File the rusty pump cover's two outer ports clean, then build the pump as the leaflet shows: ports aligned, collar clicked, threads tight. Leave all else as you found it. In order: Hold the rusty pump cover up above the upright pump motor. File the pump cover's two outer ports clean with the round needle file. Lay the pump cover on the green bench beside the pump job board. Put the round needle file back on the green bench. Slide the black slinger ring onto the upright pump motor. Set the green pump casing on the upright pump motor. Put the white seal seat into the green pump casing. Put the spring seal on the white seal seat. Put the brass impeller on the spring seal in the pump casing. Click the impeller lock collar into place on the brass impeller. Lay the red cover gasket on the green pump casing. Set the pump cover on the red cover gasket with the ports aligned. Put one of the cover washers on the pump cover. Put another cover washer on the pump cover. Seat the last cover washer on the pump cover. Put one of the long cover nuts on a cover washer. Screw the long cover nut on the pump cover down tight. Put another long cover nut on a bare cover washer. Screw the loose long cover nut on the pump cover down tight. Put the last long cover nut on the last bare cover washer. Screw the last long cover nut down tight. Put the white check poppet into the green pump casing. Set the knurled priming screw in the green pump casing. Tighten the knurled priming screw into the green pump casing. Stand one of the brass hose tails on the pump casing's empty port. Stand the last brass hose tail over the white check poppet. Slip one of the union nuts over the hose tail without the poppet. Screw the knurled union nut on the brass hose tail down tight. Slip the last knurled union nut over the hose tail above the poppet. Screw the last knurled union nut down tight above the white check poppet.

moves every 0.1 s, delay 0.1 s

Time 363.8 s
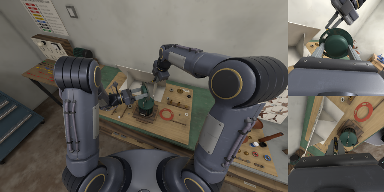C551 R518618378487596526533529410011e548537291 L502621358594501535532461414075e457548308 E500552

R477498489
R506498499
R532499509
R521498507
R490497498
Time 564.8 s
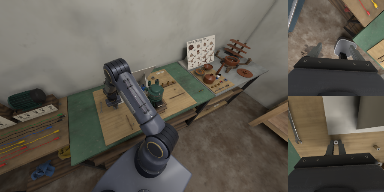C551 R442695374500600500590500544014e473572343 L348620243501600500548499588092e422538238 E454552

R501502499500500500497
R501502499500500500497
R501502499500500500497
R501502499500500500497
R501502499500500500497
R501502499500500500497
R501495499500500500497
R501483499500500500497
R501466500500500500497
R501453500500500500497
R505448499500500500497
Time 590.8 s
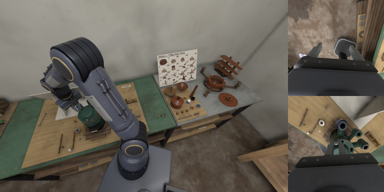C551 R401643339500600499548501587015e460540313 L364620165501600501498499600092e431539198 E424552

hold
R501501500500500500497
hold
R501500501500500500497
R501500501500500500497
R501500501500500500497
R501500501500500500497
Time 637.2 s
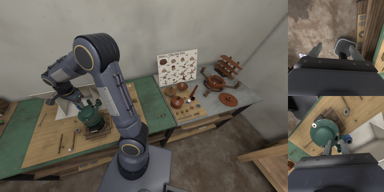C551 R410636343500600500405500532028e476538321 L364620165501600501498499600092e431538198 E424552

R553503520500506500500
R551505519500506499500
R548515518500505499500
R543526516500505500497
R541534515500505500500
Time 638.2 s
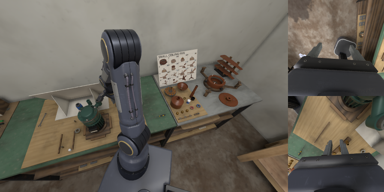C551 R456661361500600500413500549025e483539327 L364620165501600501498499600092e430539198 E424552

R536536513500504500500
R533532512501503499500
R527526509501503499500
R519519507500503500500
R511510503
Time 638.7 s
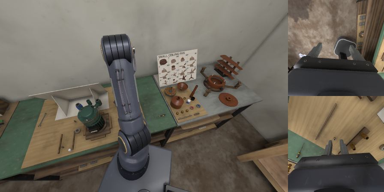C551 R473679367500600500416500555025e480548340 L364620165501600501498499600092e430539198 E424552

R504502501
hold
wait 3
R500500499
hold
R500499499
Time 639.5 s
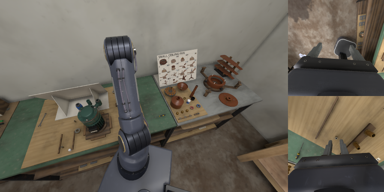C551 R474681368500600500417500556025e480549341 L364620165501600501498499600092e430539198 E424552

hold
hold
hold
R501511499
R501522499
R501524500
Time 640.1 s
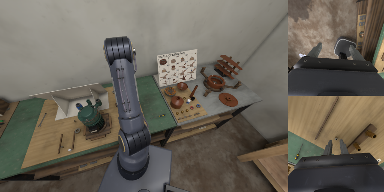C551 R474686368500600499417501556025e479552344 L364620165501600501498499600092e430539198 E424552

R501518500
R501515499
R501512499
R500507499
hold
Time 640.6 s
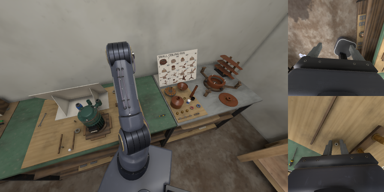C551 R474693368500600500417500556025e477558350 L364620165501600501498499600092e430539198 E424552

hold
R501499499500500500476
hold
R501499500
hold
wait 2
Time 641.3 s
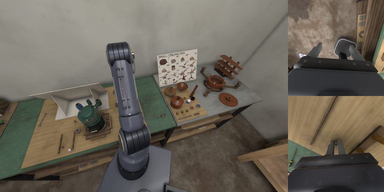C551 R474693368500600499417500556011e477558350 L364620165501600501498499600092e430539198 E424552

hold
hold
R499488498501499500500
R496476495501498500500
R487468488500494500500
R479466481499490500500
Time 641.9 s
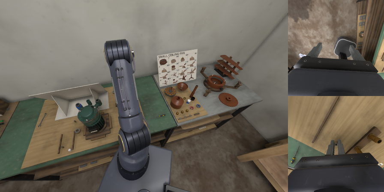C551 R471685366500600500415500552010e477551343 L364620165501600501498499600092e430539198 E424552

R474464477500488500500e498473463
R472462475500487500500e504474462
R472463475500487500500e512477466
R473463476499488500500
R473463476499488500500
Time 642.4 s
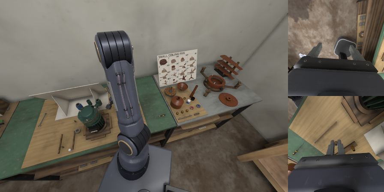C551 R456665354500600500405500531010e482538325 L364620165501600501498499600092e430539198 E424552

R472463475500487500500
R472463475500487500500
R471463475499487500500
R471463475499486500500
R471463475499486500500
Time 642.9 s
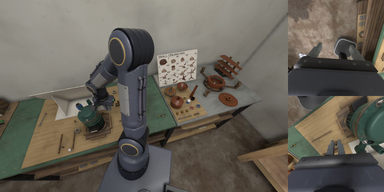C551 R439644339501600500400501504010e495535317 L364620165501600501498499600092e430539198 E424552

R470468474499487500500
R467474471499488500500
R466485470500486500500
R467495471500484500500
R473500476499486500500
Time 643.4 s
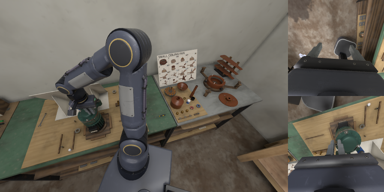C551 R424635326501600500402501481010e489535317 L364620165501600501498499600092e430539199 E424552

R480500482499489501500
R490499490
hold
hold
R501500500500500500500
R501501501
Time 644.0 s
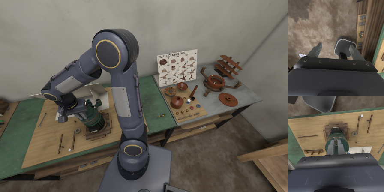C551 R418635321501600499404500472010e484535317 L364620165501600501498499600092e431539198 E424552

R501508503
R501515505
R501515504
R501510502
R501507500
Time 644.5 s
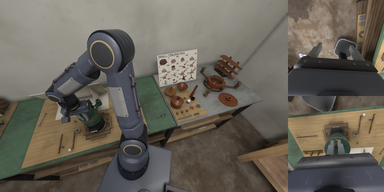C551 R418640323501600499404501472010e481536317 L364620165501600501498499600092e431539198 E424552

R501507500
hold
R501507499
hold
hold
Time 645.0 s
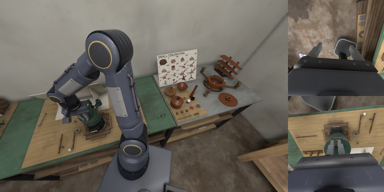C551 R417641323500600500404500472010e480536318 L364621166501600501498499600092e430539199 E424552

R502500499
R502494499
R502490499
R501488499
R501492499
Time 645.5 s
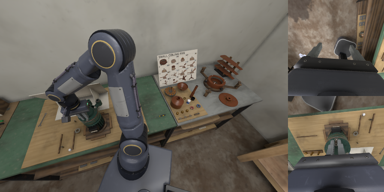C551 R418637323501600499404501472010e483535317 L364620165501600501498499600092e431539198 E424552

hold
hold
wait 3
R502500500
hold
hold
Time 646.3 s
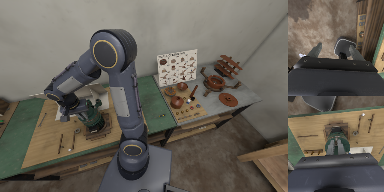C551 R418637323501600499404501472010e483535317 L364620165501600501498499600092e431539198 E424552

hold
R500505500
R500510499
R500510499
R501506500
R501505500
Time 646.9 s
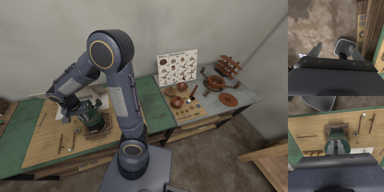C551 R418640323501600499404501472010e481536318 L364620165501600501498499600092e431539198 E424552

R501505500
hold
hold
R502500500
hold
R502500500500500500510
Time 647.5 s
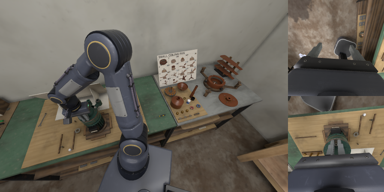C551 R418642323500600500404500472010e480536318 L364620165501600501498499600092e431539198 E424552

R502499500500500500506
hold
hold
R500500500501500500500
R500499500505500501500
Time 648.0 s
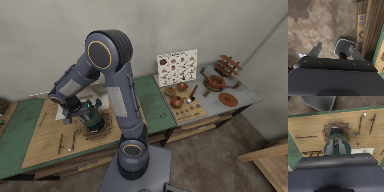C551 R418642323500600500404500472016e480536318 L364620165501600501498499600092e431539198 E424552

R500499501509500503500
R500498501511500504500
R501498501511496503500
R501499500508478499500
R501500500504459494500
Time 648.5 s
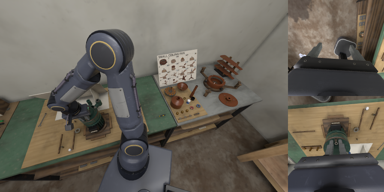C551 R417642323495599516408502460016e481535316 L364620165501600501498499600092e431539199 E424552

R501500500503449492500
R501499500503448491500
R501499500502447491500
R501499500502450492500
R501499500501469495500
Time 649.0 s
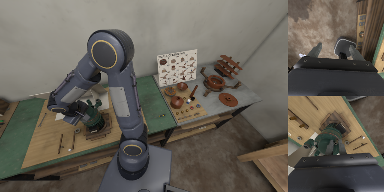C551 R417642323495599517480515403016e482536318 L364620165501600501498499600092e431539198 E424552

R501499500501489498500
hold
R501500499500500500484
hold
hold
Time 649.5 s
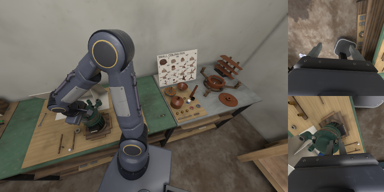C551 R418642323496598517490516402013e482536318 L364620165501600501498499600092e431539198 E424552

hold
R501499500500504501500
R501499500499523504500
R501499500498542508500
R501499500498552509500
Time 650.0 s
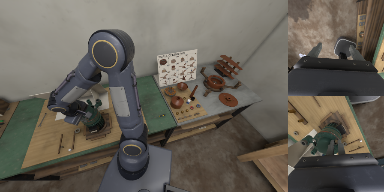C551 R418642323495599516459513410011e482535318 L364620165501600501498499600092e431539198 E424552

R501499500498555509500
R501500500498555509500
R501500500498554509500
R501500500497555509500e498498494
R502499500497555509500
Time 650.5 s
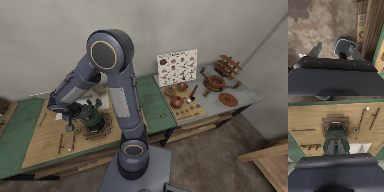C551 R417642323495599516401498487010e481535316 L364620165501600501498499600092e431539198 E424552

R502499500498554509500
R502499500498554510500
R502499500498554510500
R502499500497555510500
R502500500497555509500
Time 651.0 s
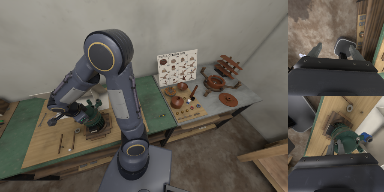C551 R417642323495599516437484576010e481534314 L364620165501600501498499600092e431538198 E424552

R502500500498555509500
R502500500498555509500
R502500500498556509500
R502500500498554509500
R502500500498554509500
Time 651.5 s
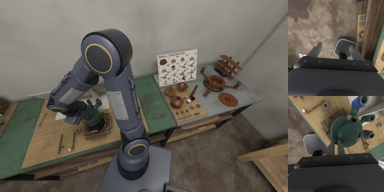C551 R417642323495598517535486593010e481534312 L364620165501600501498499600092e431539198 E424552

R502500500497554509500e498498492
R502500499497554509500
R502500499498554509500
R502500499498555509500
R502500499497555509500
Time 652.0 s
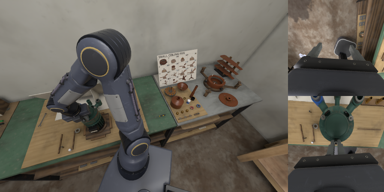C551 R417642323495598517598501520009e480533308 L364620165501600501498499600092e431539198 E424552

R502500499497554509500
R502499499497554510500
R502499499497554510500
R502499499498554510500
R502499499498551509500
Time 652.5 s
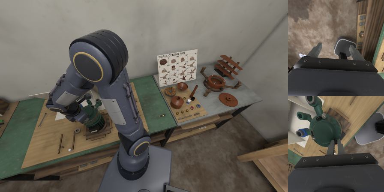C551 R418642323496599516569515429010e479532303 L364620165501600501498499600092e431538198 E424552

R502499499499533506500e497499488
R502499499500512503500
hold
R502500499500500500500
hold
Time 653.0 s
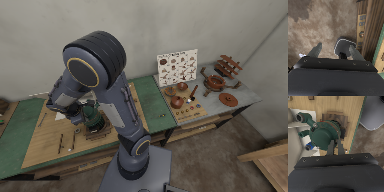C551 R417641323495599516543517412010e478532301 L364620165501600501498499600092e431538198 E424552

hold
R502500499500499500510
R502500499500499500506
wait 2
R500499500501496499500
R500499500502478496500
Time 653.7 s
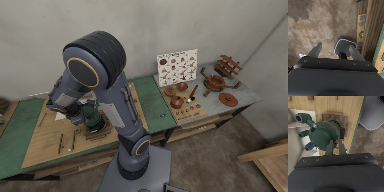C551 R418642323495599516544517412016e478532301 L364620165501600501498499600092e431538199 E424552

R501499500502458493500
R502499500502448492500
R501500500502446491500
R501500500503446491500
R501499500503446491500
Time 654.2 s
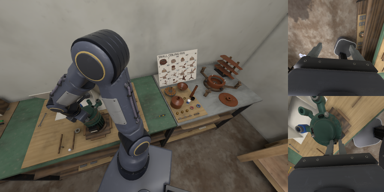C551 R417642323496598517595509471016e479533306 L364620165501600501498499600092e431539198 E424552

R501499500503445491500
R501499500502446491500
R501500500502446490500
R501500500503446491500
R501500500503447491500
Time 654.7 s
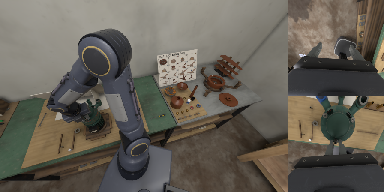C551 R417642323496599517576493565016e480533310 L364620165501600501498499600092e431539198 E424552

R501499500503446491500
R501499500502447491500
R501499500502446491500
R501499500503446491500
R501500500503447491500
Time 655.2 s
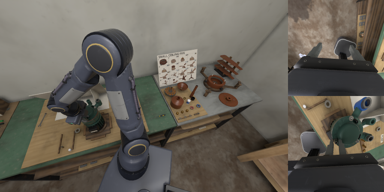C551 R417641323495599516485483597016e481534313 L364620165501600501498499600092e431539198 E424552

R501500499503446491500
R501499500503445491500
R501499500503447491500
R501500500502447491500
R501500500502446491500
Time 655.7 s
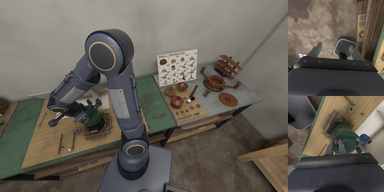C551 R417641323495598517409489540016e481535315 L364620165501600501498499600092e431539198 E424552

R501499500503446491500
R501499499503446491500
R501499499503446491500
R501499500503446491500
R501500500502450492500
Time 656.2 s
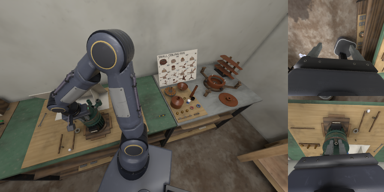C551 R417641323495598517417506444016e482535317 L364620165501600501498499600092e431539198 E424552

R501500500501468495500
hold
hold
R501499500500500500484
hold
hold
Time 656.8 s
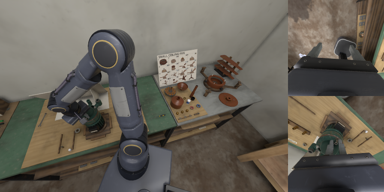C551 R417641323495599517444511418016e482535317 L364620165501600501498499600092e431539198 E424552

hold
hold
hold
R501500500500504500500
R501500500499522503500
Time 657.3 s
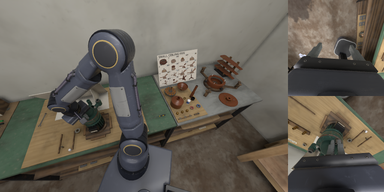C551 R417641323495599516444511418010e482535318 L364620165501600501498499600092e431539198 E424552

R501500500499542507500
R501500500498552509500
R502500500498554509500e498498494
R502499500497554509500
R502499500498554509500
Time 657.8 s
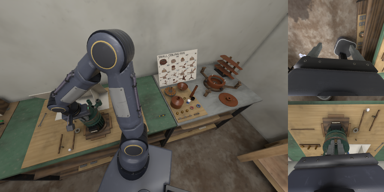C551 R417642323495599517401498483009e482535315 L364620165501600501498499600092e431539198 E424552

R502499500497555509500
R502499500497555510500
R502499500498554510500
R502500500498554509500
R502500500498553509500
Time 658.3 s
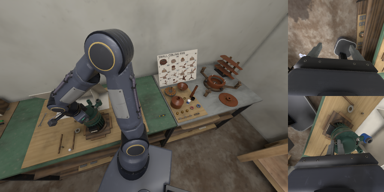C551 R417641323495599517434484573010e481534314 L364620165501600501498499600092e431538198 E424552

R502500500498554509500
R502500500498553509500
R502500500497555509500
R502500500498554509500
R502500500498554509500e498498492
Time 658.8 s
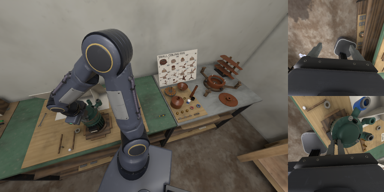C551 R417641323495599516528486595010e481534312 L364620165501600501498499600092e431538198 E424552

R502500500498553509500
R502500499498554509500
R502500499497554509500
R502500499497553509500
R502500499497553509500
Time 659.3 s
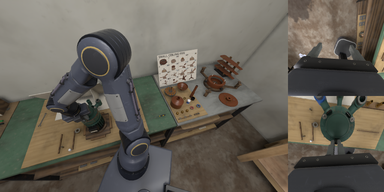C551 R417641323495598517598501519009e480533308 L364620165501600501498499600092e431538198 E424552

R502499499497555509500
R502499499497554510500
R502499499498554510500e497497488
R502499499498553510500
R502499499498550509500
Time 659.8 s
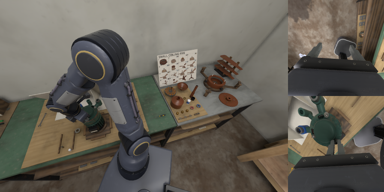C551 R417642323496598517575514435010e478532303 L364620165501600501498499600092e431538198 E424552

R502499499498532506500
hold
R502499500500502500500
hold
hold
